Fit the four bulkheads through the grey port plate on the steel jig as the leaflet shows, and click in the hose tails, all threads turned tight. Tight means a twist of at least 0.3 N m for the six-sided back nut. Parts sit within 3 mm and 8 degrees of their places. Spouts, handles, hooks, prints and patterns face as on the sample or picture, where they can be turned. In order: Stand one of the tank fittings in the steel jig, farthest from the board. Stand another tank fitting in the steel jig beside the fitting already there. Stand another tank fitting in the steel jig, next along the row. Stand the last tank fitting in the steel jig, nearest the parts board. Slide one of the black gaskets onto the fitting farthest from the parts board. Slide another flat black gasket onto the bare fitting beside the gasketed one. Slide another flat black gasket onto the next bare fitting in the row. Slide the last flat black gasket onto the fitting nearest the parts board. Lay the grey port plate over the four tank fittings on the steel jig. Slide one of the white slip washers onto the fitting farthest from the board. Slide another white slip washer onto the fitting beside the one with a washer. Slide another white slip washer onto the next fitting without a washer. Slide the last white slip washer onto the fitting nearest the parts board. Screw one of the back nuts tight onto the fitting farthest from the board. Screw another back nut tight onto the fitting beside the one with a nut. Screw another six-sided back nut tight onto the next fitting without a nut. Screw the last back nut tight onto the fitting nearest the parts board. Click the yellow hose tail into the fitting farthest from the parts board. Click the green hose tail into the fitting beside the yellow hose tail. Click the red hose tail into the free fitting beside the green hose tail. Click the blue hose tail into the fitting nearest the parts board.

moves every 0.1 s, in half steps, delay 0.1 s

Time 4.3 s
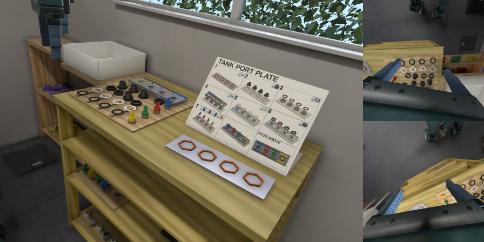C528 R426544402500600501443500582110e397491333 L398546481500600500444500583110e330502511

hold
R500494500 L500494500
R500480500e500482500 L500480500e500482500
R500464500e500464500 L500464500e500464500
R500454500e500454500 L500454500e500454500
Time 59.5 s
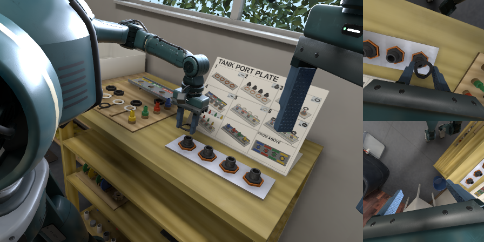C528 R535533300500600500479500598110e482480247 L518603430500600501420499560045e458542480

L583500445e582502448
L583500445
L582500443
L582500443497498499500
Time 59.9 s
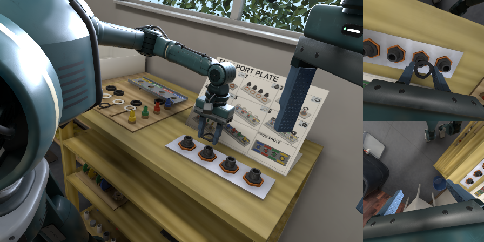C528 R535533300500600500479500598110e482480247 L535603418500600501420499560045e476543469

L582500443
L583502445
L583502445
L583502445
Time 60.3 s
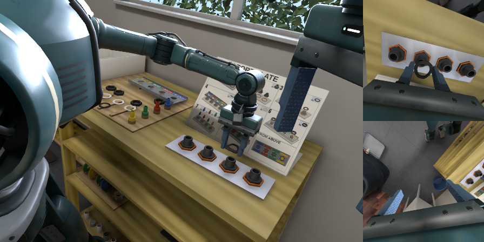C528 R535533300500600500479500598110e482480247 L553603406500600500420500559045e490545453

L578506447
L560520461502502499500
L539532475
L519528490
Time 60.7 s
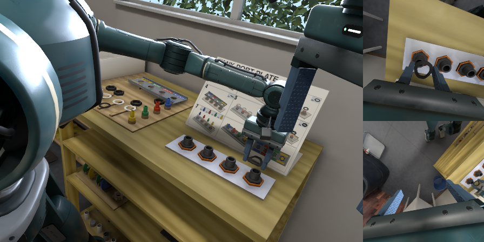C528 R535533300500600501479500598110e482480247 L567606396499600500420499560045e500545433

hold
hold
hold
hold
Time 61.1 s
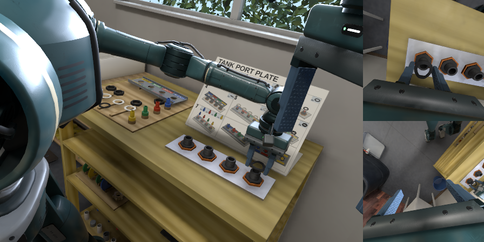C528 R535533300500600501479500598110e482480247 L568608395500600500420500560045e501546428

hold
L500508500
L500516500
L499518498
L500514500
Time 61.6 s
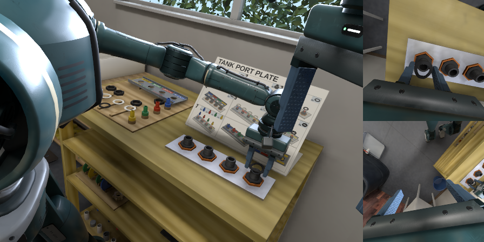C528 R535533300500600501479499598110e482480247 L568610395500600500420500560045e501547428

L500508500
L500504500500500500505
hold
hold
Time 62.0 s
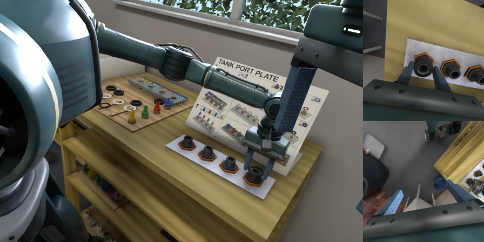C528 R535533300500600501479499598110e482480247 L568612395500600500420500560050e501548427

hold
hold
hold
L498474501
L492450506e500470526
